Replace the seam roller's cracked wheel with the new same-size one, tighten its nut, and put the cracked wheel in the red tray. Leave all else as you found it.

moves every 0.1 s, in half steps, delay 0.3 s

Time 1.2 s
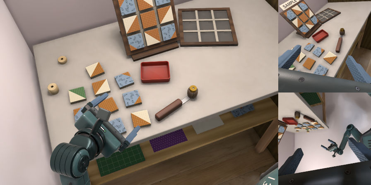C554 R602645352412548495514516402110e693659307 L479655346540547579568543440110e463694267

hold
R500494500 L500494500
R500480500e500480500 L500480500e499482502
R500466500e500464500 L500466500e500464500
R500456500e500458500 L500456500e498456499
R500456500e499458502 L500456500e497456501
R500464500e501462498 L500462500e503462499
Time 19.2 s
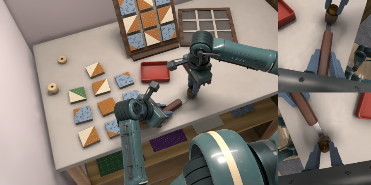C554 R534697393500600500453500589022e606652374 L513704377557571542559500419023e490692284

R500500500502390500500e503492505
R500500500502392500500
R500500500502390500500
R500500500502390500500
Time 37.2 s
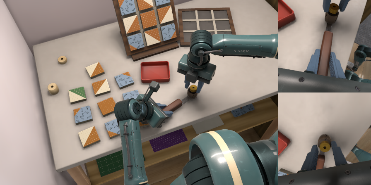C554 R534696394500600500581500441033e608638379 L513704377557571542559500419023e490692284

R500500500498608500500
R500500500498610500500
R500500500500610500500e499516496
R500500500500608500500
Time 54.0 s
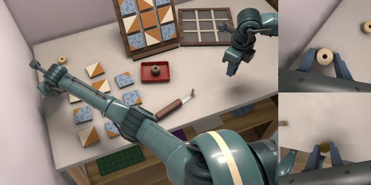C554 R567687403500600500567500574023e641631386 L405704406461583540573500569040e488665342

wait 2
L504482501
L508464502
L516444504
L528436504500504500500
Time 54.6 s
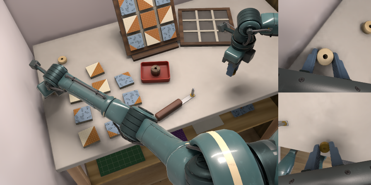C554 R567687403500600500567500574023e641631386 L405704406461583540573500569035e489665342

L555446502502518500500
L578466499504532501500
L595486497504540501500
L603496497506542501500e555546484
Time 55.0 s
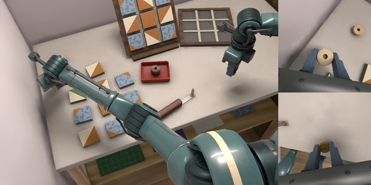C554 R567687403500600500567500574023e641631386 L409693406462583541573500568035e491664345

L608500496506544501500e552544479
L608500494506544501500e552538479
L608500494506544501500
L608500494506544499500
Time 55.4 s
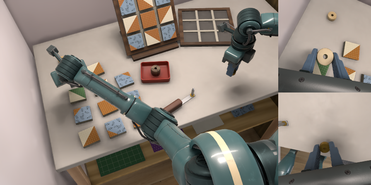C554 R567687403500600500567500574023e641631386 L431688405475580555591499542035e507675342

L609500492504546499500
L609500492504546501500
L609500490504544501500
L609502490502540502500e539520474
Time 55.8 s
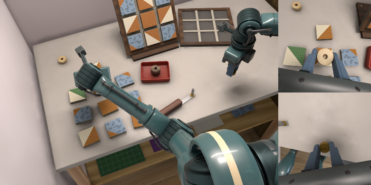C554 R567687403500600500567500574023e641631386 L452688404492577563599499514035e516680339

L607502490498538502500e519528461
L607502488496538501500e497532452
L606502487494536501500e488530452
L606502487493536503500e489524460
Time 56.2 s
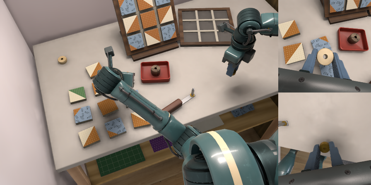C554 R567687403500600500567500574023e641631386 L479687402513576563598501478035e526686332

L607502488493536503500e481520465
L608502486494536501500e482516471
L604502485496536501500e479510477
L604502487496536501500e469506483
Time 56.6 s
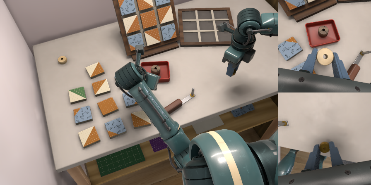C554 R567687403500600500567500574023e641631386 L503687399528579554588502452035e523691323

L595504487494534501500e465502490
L583508488494528501500e468500495
L555516492496518501500e471500491
L528522496498510500500e482502488
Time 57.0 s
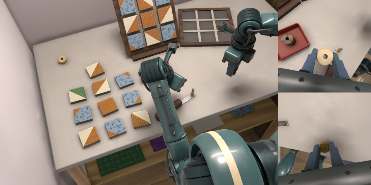C554 R567687403500600500567500574023e641631386 L524687396538581544574502433035e520693319

L511516498
hold
L500502500
hold
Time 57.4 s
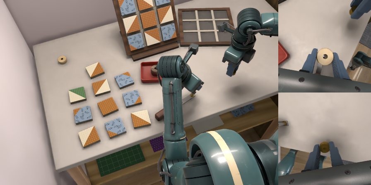C554 R567687403500600500567500574023e641631386 L537690394544583535562500422035e514693317

hold
L499504504
L499508504
L500514502
L500520500
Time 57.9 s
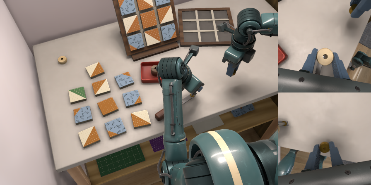C554 R567687403500600500567500574023e641631386 L537691394544583535562500422035e514693317

L500514500
hold
hold
hold
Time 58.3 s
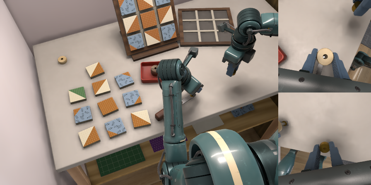C554 R567687403500600500567500574023e641631386 L537694394544583535562500422035e514694316

L500502500
L500504500
L500508500
L500510500
L500508500
